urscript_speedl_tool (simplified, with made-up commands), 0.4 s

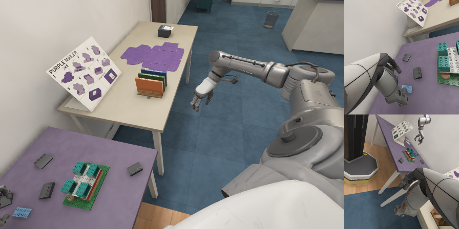R 158 615 599, 0 100 0, -84 0 -54, 57, tips 13 14 134, 25 87 136, 7 88 135, -11 43 71. L -546 615 125, 0 100 3, 49 2 -87, 32, tips 14 -19 123, 17 -87 129, 7 -47 80, -11 -44 71. Base. Camera 778, 0 75 66, 100 0 0

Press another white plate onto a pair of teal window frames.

right: speedl(in_tool([0.000, 0.000, 0.000, 0.00, 0.00, 0.00]), a=5)
right: rq_move(115)
right: set_thumb([0.000, 0.000, 0.000])
right: set_index([0.000, 0.000, 0.000])
right: set_middle([0.000, 0.000, 0.000])
right: set_ring([0.000, 0.000, 0.000])
left: speedl(in_tool([-0.211, 0.080, -0.019, 0.04, -0.04, -0.72]), a=5)
left: rq_move(186)
left: set_thumb([0.000, 0.000, 0.000])
left: set_index([0.000, 0.011, -0.004])
left: set_middle([0.000, 0.000, 0.000])
left: set_ring([0.000, 0.000, 0.000])
set_base([0.000, 0.000, 0.000])
